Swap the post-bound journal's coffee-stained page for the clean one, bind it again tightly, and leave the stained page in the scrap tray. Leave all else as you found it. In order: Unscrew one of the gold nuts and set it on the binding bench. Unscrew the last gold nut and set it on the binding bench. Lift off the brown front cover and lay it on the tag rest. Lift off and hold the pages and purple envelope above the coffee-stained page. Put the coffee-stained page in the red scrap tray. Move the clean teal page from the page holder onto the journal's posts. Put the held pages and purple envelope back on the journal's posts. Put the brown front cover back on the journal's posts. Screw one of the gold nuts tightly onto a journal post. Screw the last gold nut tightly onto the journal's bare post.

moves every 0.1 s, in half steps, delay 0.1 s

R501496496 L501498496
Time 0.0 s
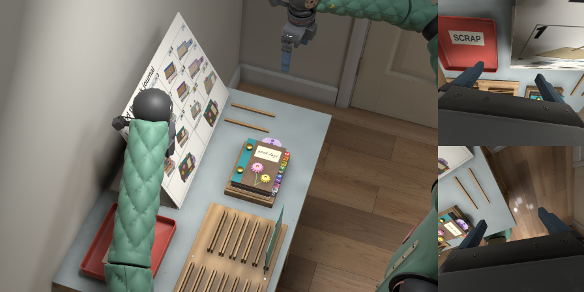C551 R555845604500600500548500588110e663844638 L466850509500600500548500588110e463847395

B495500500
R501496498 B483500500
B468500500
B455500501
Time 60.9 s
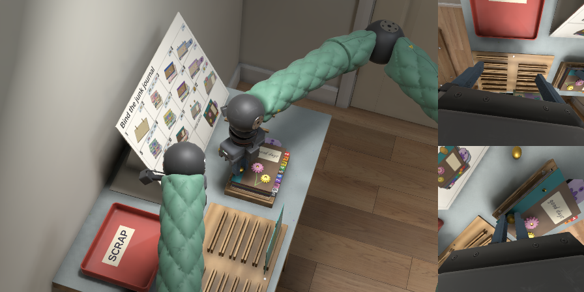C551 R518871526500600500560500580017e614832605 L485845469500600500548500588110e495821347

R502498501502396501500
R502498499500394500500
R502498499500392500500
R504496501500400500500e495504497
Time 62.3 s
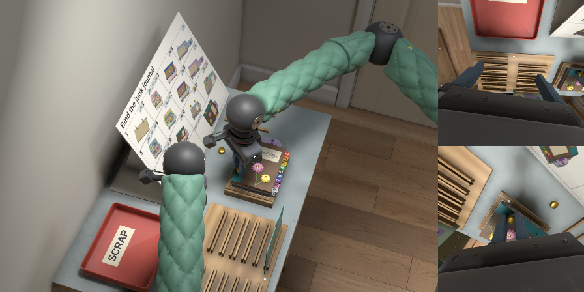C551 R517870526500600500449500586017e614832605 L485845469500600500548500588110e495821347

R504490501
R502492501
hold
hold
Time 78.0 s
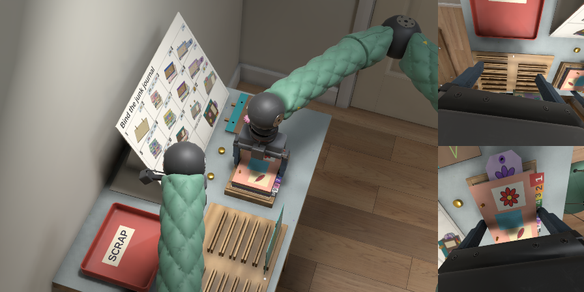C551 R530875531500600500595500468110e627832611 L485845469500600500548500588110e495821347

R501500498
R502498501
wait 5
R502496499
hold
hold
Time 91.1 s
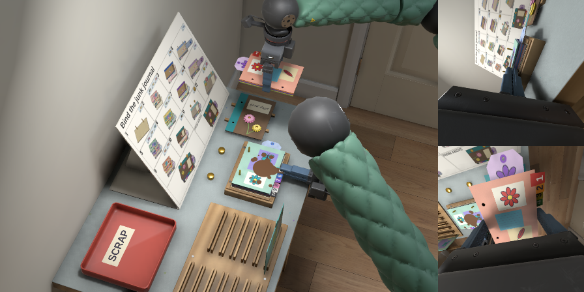C551 R538840579500600500533500595101e652817619 L544875531405500533500600500000e551764470

L501478496
L501476496e503490495
L501476498e505488495
L502474499
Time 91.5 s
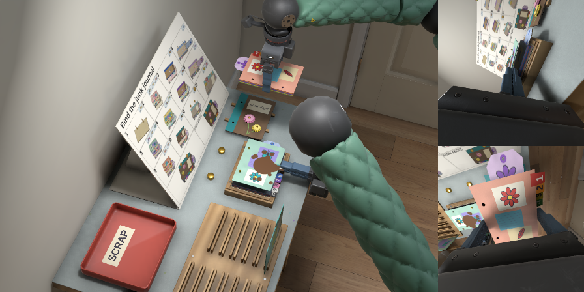C551 R538840579500600500533500595101e652817619 L544871531405500533500600500000e551761468

L502474499
L499470496
L492458490499500496500
L484448481497500489500e484460444
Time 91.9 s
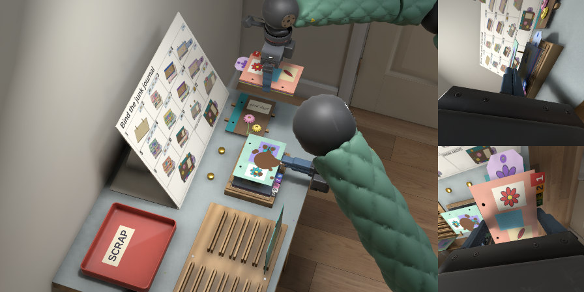C551 R538840579500600500533500595101e652817619 L544866531405500533500600500000e552757465

L470450463493500480500e465452412
L456456447491500471500e445454380
L448464441488500466500e437464363
L446466440488500466500e441472356
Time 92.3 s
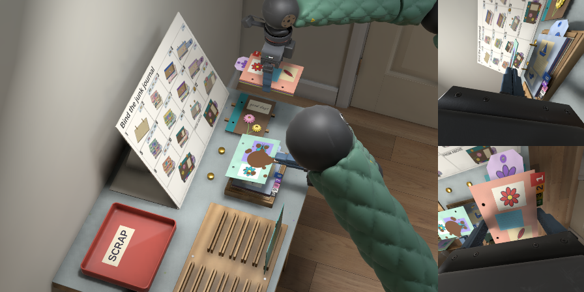C551 R538839579500600500533500595101e652817619 L538856524407516532515599495000e545746445

L441468435490500468500e445480355
L436474429491500473500e451490359
L431480426493500480500e458502371
L427490425495500486500e461510382
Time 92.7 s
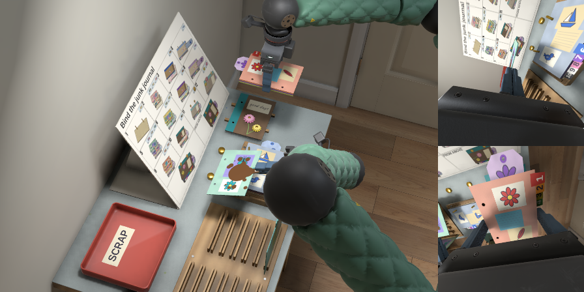C551 R538839579500600500533500595101e653817619 L525850510413540530537592487000e534739412

L426494427498500491500e468516394
L427496425498498493500e471518397
L429496425498498493500e475522398
L426496427498500493500e480524397
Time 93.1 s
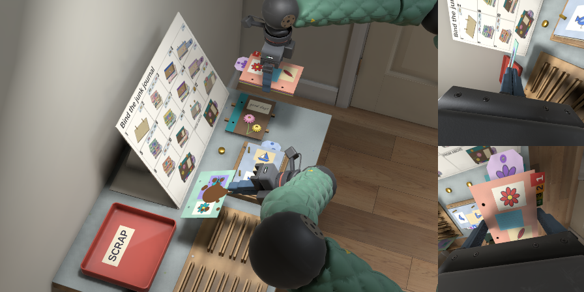C551 R538840579500600500533500595101e653817619 L506849492417548528546588484000e527742379

L426496427498500493500e485526401
L426498429498500493500e484534403
L422504436e459574396
L418516449499500496500e436616398
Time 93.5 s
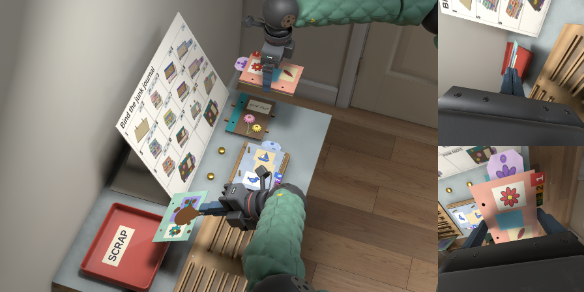C551 R538839579500600500533500595101e653817619 L491848479420553528550585483000e526746361

L417530470e425636422
L424536488e429634454
L446528500e446608477
L469512500e468574489
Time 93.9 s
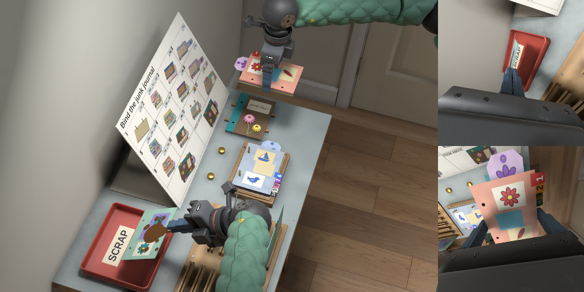C551 R538840579500600500533500594101e653817619 L472856472421555527552583482000e510776341

L490502499e482540499
Le490518508
L502496501
hold
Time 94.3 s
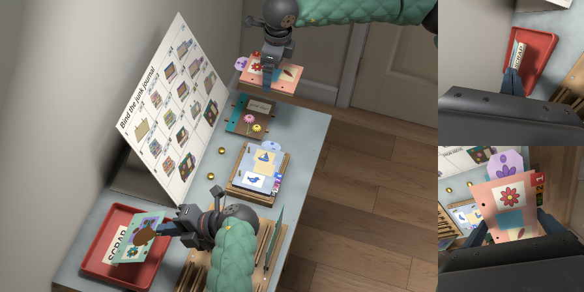C551 R538839579500600500533500595101e653817619 L470857472421555527552584483000e509781339

hold
hold
hold
L502496501
hold
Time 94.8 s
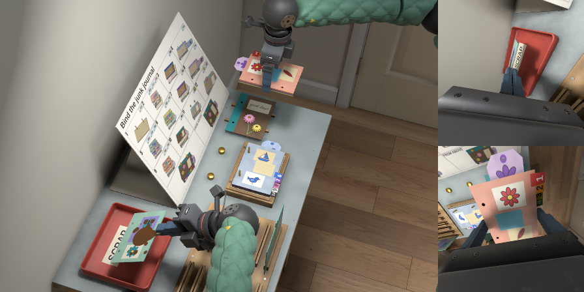C551 R538840579500600500533500595101e653817619 L470857472421554527552584483000e509781339

L502498499
hold
hold
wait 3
L491502502e489518511
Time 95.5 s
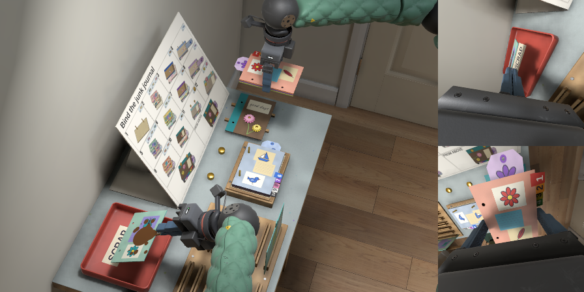C551 R538839579500600500533500595101e653817619 L470857472421554527552584483000e508781339

L480510505e482534512
L464524511e475550516
L450532516e473546524
L455536513
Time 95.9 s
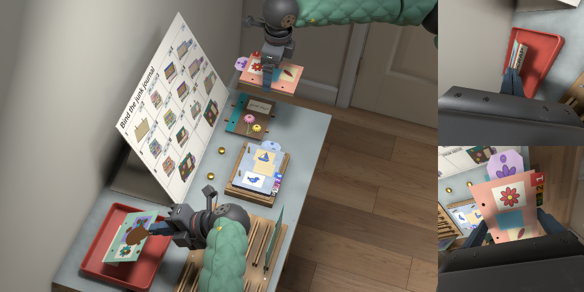C551 R538840579500600500533500595101e653817619 L464861474421555527552584483000e506786340

L471532509
L487528503e484532521
L498520499500500500514e485536509
L503512497500500500513
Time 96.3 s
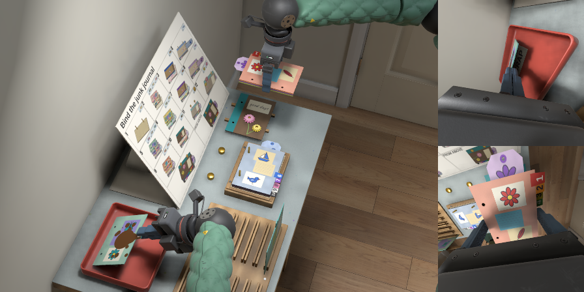C551 R538840579500600500533500595101e653817619 L458868476421555527552584482000e503792343

hold
hold
L500498500498500499500
L502502499496500491503
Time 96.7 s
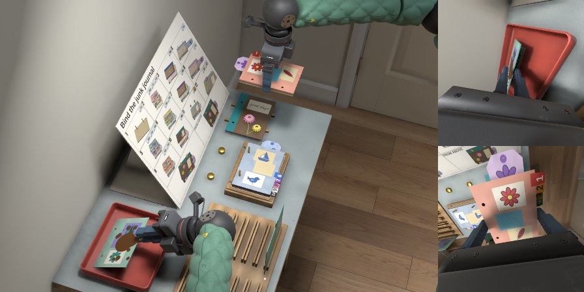C551 R538839579500600500533500595101e653817619 L458870476421555527552584482013e502795343

L505506497494500482506
L505510497492500475500
L505514497489500470504
L507516496490500468500e498488522
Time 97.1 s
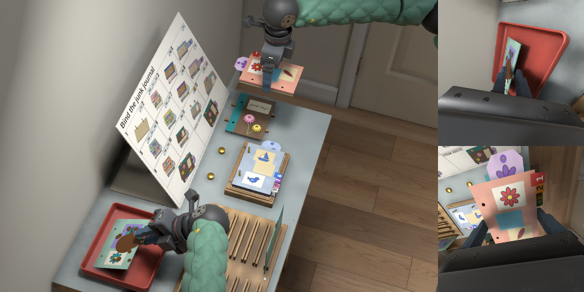C551 R538839579500600500533500595101e653817619 L458872476430567524564574478023e502794343

L507516496490500468500
L507518496490500468500
L507522496490500468503
L507522498491500473500
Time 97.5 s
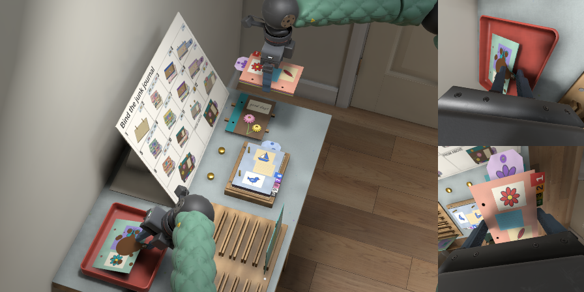C551 R538839579500600500533500595101e653817619 L460877475451585517581552472026e502792346

L504516499494500478500
L504508499495500486500
hold
hold
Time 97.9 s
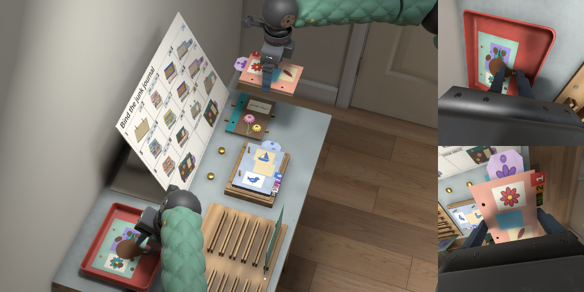C551 R538840579500600500533500595101e653817619 L460880476460591513586542470026e501793348

L501498496
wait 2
L501498498
hold
L501498498
hold
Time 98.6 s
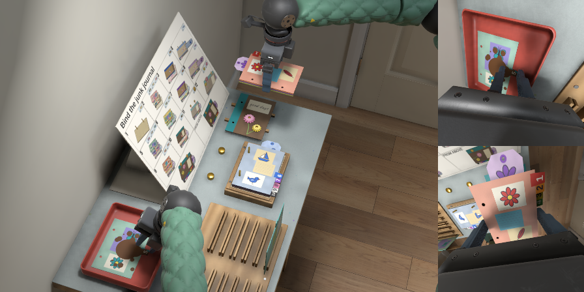C551 R538840579500600500533500595101e653817619 L460880475460591513586542470026e501793348

hold
L507490496
L514478493e501492504
L523462490e506484500
L532448490e508482494
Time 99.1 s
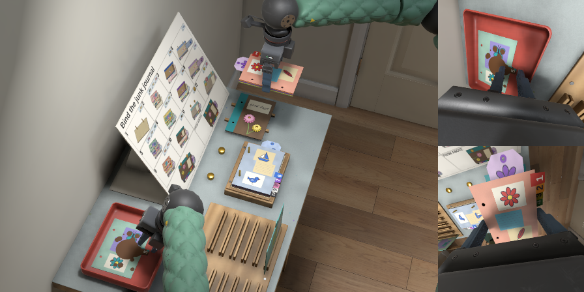C551 R538839579500600500533500595101e653817619 L462878474460591513586542470026e502792347

L544434489499500498500e510478492
L556428492498500493500e511472497
L574436501495500486500e508474508
L588452511493500480500e503476528
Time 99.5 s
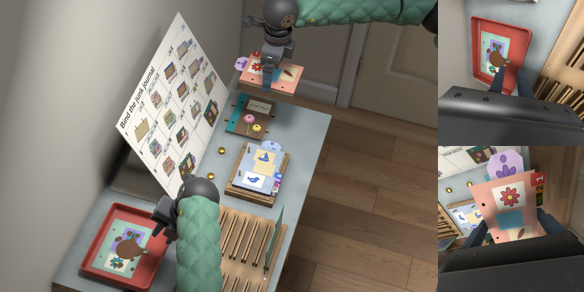C551 R538839579500600500533500595101e653817619 L473864473463592513587539470026e505785343

L594464519492500475500e498478539
L598468522491500473500e495482542
L600468520491500473500e496482547
L599468518491500473497e496484545
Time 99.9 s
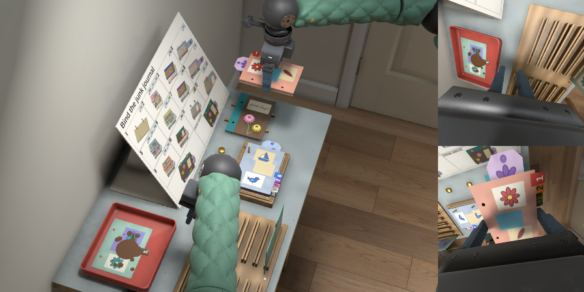C551 R538840579500600500533500595101e653817619 L496856477482598506593519468026e507778350

L591468516492500475497
L579472515494500478500
L555480511494500484500
L536488505497500489500
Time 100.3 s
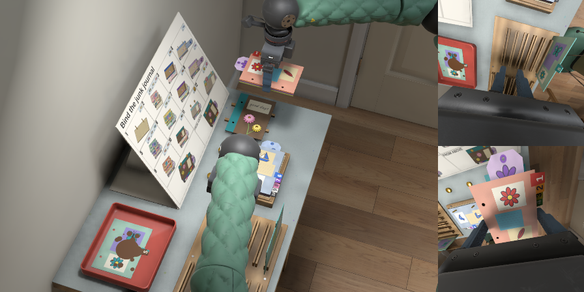C551 R538839579500600500533500595101e653817619 L511850481496600501595504468023e507775354

L518492503
hold
hold
hold
hold
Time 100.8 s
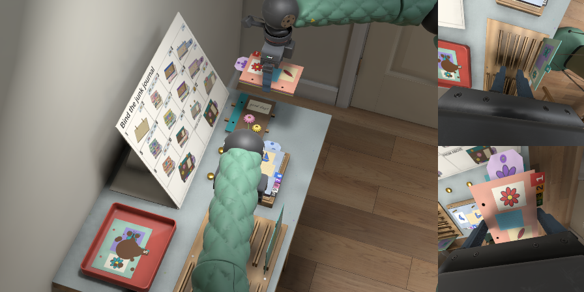C551 R538840579500600500533500595101e653817619 L514849481500600500595500467023e506775356

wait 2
L512498495
L526500495e499496510
L549500494e501492513
L570500492500500500497e502490515
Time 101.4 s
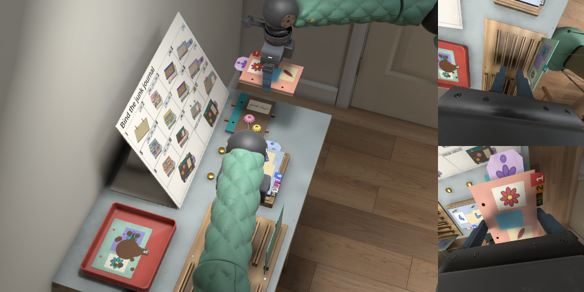C551 R538840579500600500533500595101e653817619 L517850481500600500595500467023e507774356

L581500491e502490517
L584504489e501490519
L558516491
L533526494
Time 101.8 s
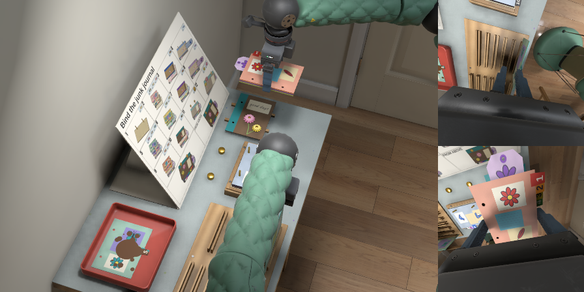C551 R538839579500600500533500595101e653817619 L533851480499600500595501467020e508770358

L513528497
L505522497
L503512497
hold
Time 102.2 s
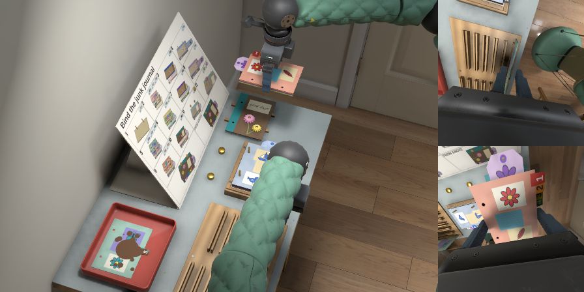C551 R538840579500600500533500595101e653817619 L538857479500600500595500467020e507772360

L501496498
L501496498500500500480
hold
hold
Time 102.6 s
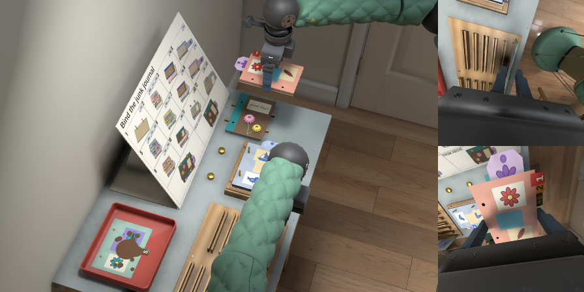C551 R538839579500600500533500595101e653817619 L538857479500600500595500467020e507772360

hold
hold
hold
L501486498
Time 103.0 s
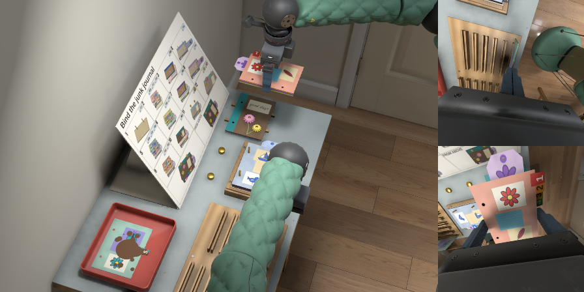C551 R538840579500600500533500595101e653817619 L538857479500600500595500467000e507772360

L499472498
L501456498e507488498
L502450499e511482499
L503456505504500509500
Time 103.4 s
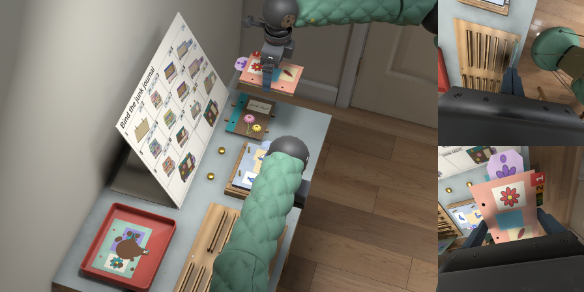C551 R538840579500600500533500595101e653817619 L538850479500600500595500467000e508770359

L503468513506498518500
L506484522509500527500
L507498527512500532500
L507504527512500534500e517464546
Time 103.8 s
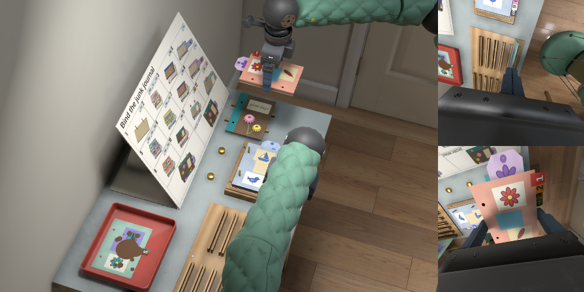C551 R538840579500600500533500595101e653817619 L539845483484599505593516468000e512763362

L507504527512500534500e520462551
L509502529514500535500e518464557
L509504529512500534500e517468562
L506504531512500534500e519470569
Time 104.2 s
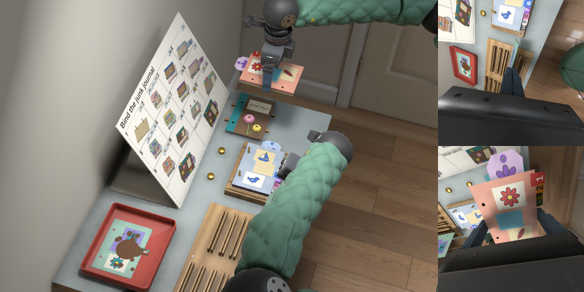C551 R538839579500600500533500595101e653817619 L540847491457589514584546471000e518752375

L506506531512500534500
L505508535513500537500
L507510535512500534500
L506512539512500534500
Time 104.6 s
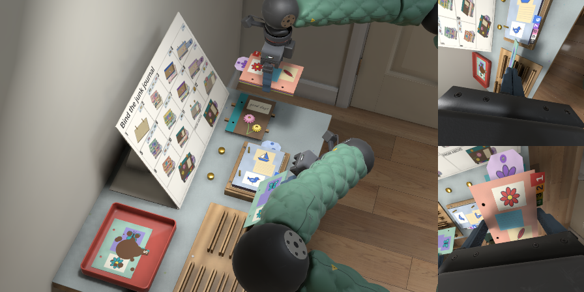C551 R538840579500600500533500595101e653817619 L541849499435573521569568476000e524746392

L505514543511500536500e526492611
L504516547512500534500e529498615
L504518549514500535500e528506619
L504520549513502537500e531516624
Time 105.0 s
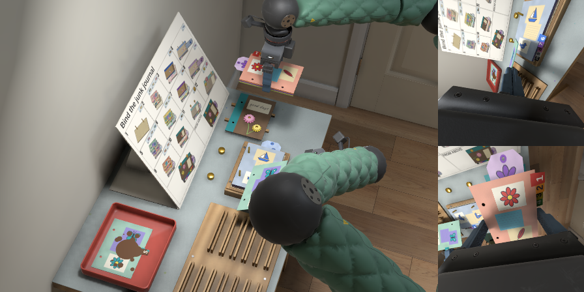C551 R538840579500600500533500595101e653817619 L542853508421555526552584482000e529744409

L504520549511502536500e534522623
L504518549512500534500e538528622
L506518547514500535500e542532621
L508518548513500537500
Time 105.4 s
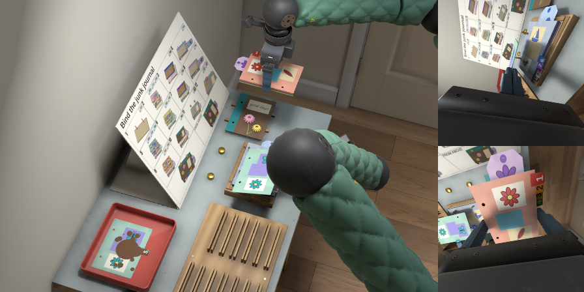C551 R538840579500600500533500595101e653817619 L542858520409530531528596490000e538746435

L508520548511500536500
L506528541511500530500
L504534530508500523500
L504532516505500514500e519546561
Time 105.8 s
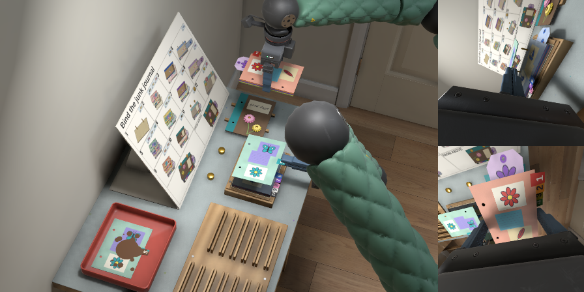C551 R538840579500600500533500595101e652817619 L544864530405504532504600499000e547755458

L503524503e508532533
L501512496
hold
L501498496
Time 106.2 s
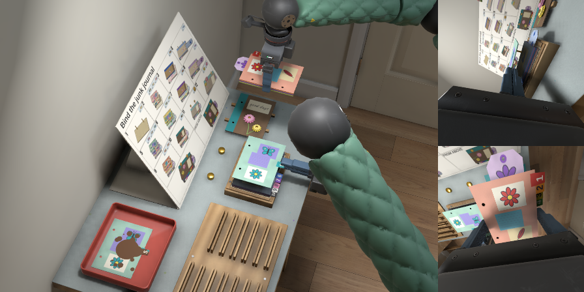C551 R538839579500600500533500595101e652817619 L544869531405500532500600500000e550761466

hold
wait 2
L501496498
hold
hold
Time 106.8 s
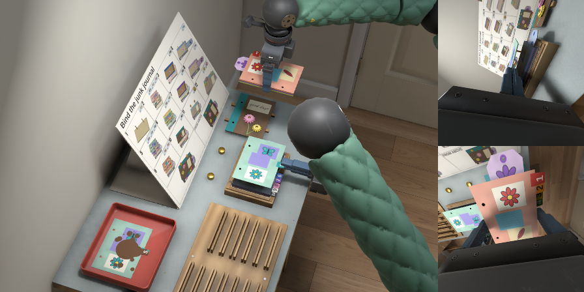C551 R538840579500600500533500595101e652817619 L544869531405500532500600500000e550761466

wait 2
L501498498
L501502498
L502504499
L502506499
L501508498
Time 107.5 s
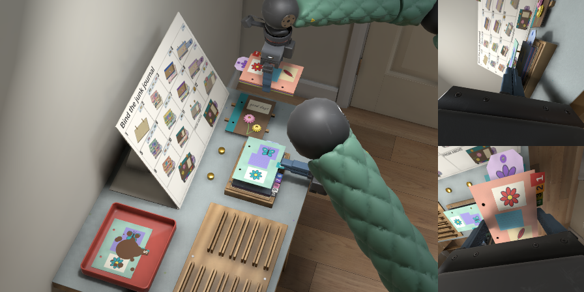C551 R538840579500600500533500595101e652817619 L544870531405500532500600500000e550761467

L501508496
L501508496
L501508498
L502508499
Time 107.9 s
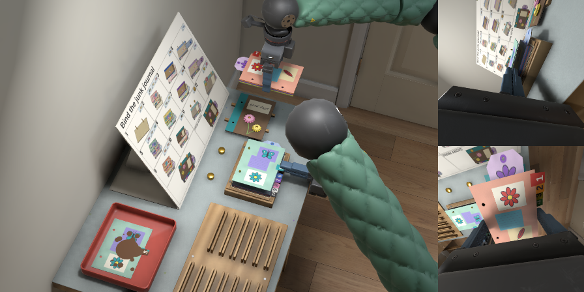C551 R538840579500600500533500595101e652817619 L544872531405500532500600500000e549763468

L502506499
L501504498
L501504498
L501502496
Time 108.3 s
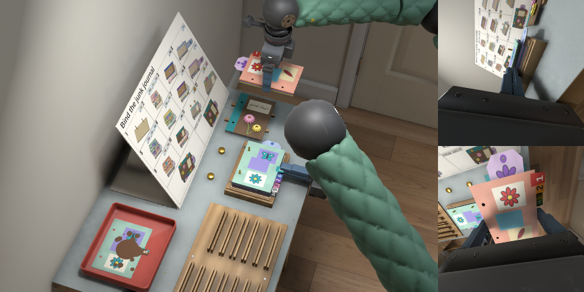C551 R538840579500600500533500595101e652817619 L544874531405500532500600500000e549765469

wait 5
L501496498
hold
hold
hold
L501496498500500500514
L501496498500500500512
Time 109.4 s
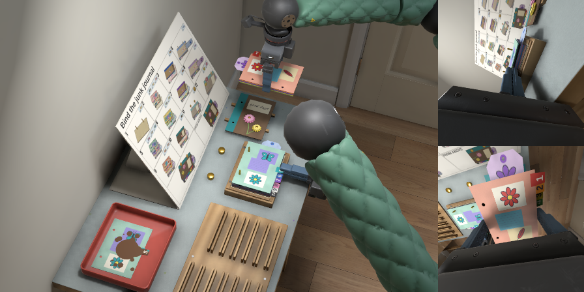C551 R538840579500600500533500595101e652817619 L544874531405500532500600500000e549766469

hold
hold
hold
hold
L514498493e505506512
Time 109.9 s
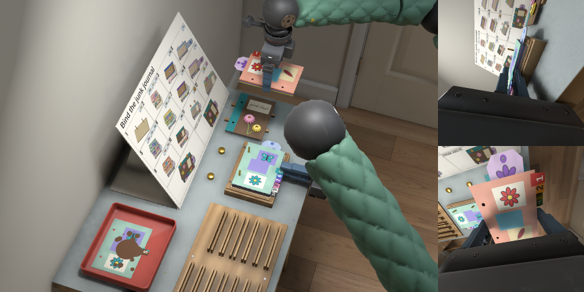C551 R538840579500600500533500595101e652817619 L544874531405501532500600499012e549765469

L525492484500500500506e508504510
L524470465e501484488
R501496496500502500500 L514450446501500496513e490462458
R499496489500514500500 L505448435496500484500e472450426
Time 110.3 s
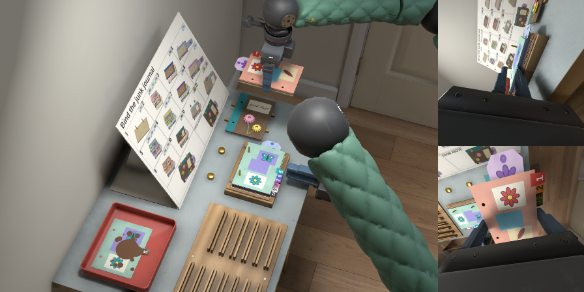C551 R538840579500600500533500594101e652817619 L548869525405502532502600499025e549760465

R498500483502528501500 L494454430492500475506e453448398
R497508474502542501500 L489466433490500468500e445456388
R495514464500552500500 L491474440488500466505e444466384
R494522453498556499500 L492474444487498463500e444474375
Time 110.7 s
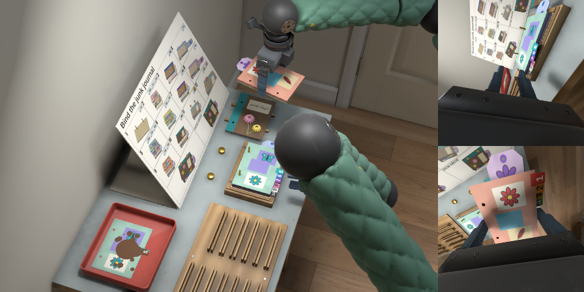C551 R537842574500600500560500580101e651817618 L547861511408525532524597492036e539749441

R491526442500556500500 L491476442487498463506e446480368
R490526435500556500500 L491474440489500464500e451484365
R491526431500558500500 L493474440489500464505
R491528431499556502500 L495474441489500464500
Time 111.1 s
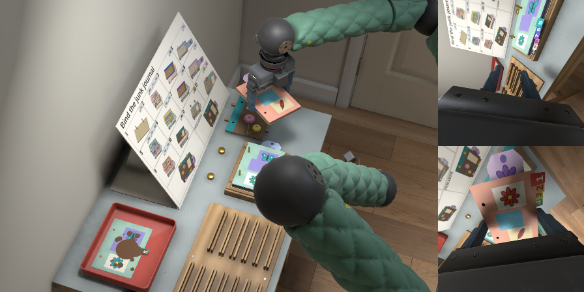C551 R535848563500600500585500552101e646817617 L545857500417549528546587484047e532744419

R489530433499556502500 L495476443489500464503
R491530433500558500500 L496480451489500470500
R489530433500558500500e455502484 L497484466493500480500
R491530433500558500500e457502484 L500490484
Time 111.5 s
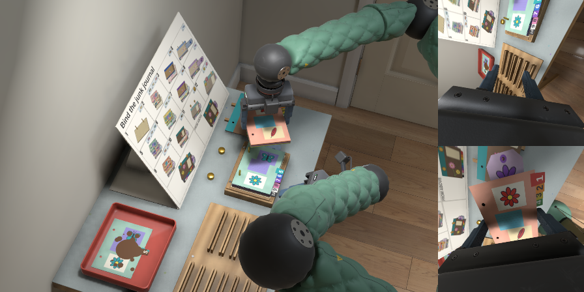C551 R532856547500600501600500506101e637818614 L544852488432570523566572478050e524745387

R491528433498554499500e457506484 L502494494499500498500
R492528438498546499500
R492528444500536500500 L501498498
R496528462501520502500
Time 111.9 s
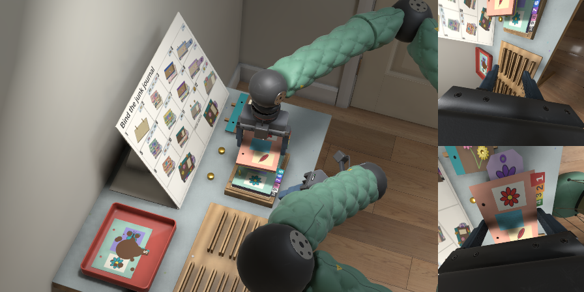C551 R530863534500600500596500471101e628818611 L544852488433571523567571477050e524745386

R499528481
R500522494
R501514496498500499500
hold
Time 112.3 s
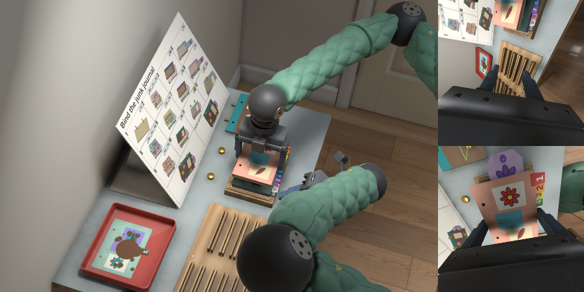C551 R530868531499600500595501468101e627820611 L544852488433571523567571477050e524745386

R501500498
hold
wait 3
R502496499
R504494499
